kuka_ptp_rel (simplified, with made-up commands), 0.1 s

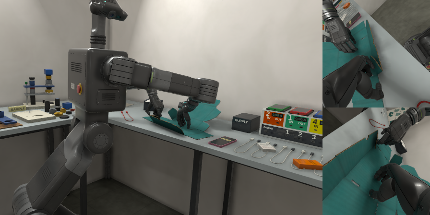R joints 80 25 -94 81 97 -43 -50, 522 -1 19, 25 0 -97, -7 100 -2, 37, tips 15 21 124, 21 73 124, 4 73 125, -12 73 122, -28 75 109. L joints 52 46 -52 105 77 -84 -27, 420 190 33, -9 25 -97, -24 94 26, 30, tips 16 -16 107, 16 -78 108, 6 -44 74, -10 -40 66, -22 -39 60. Torso joints 306. Base. Camera -407 -1064 395, 57 80 -19, 82 -57 5

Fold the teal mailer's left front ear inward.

R: GRIP(35.0)
L: PTP_REL {A1 0.02, A2 0.32, A3 0.24, A4 0.18, A5 -0.49, A6 0.27, A7 1.04}
L: GRIP(29.9)
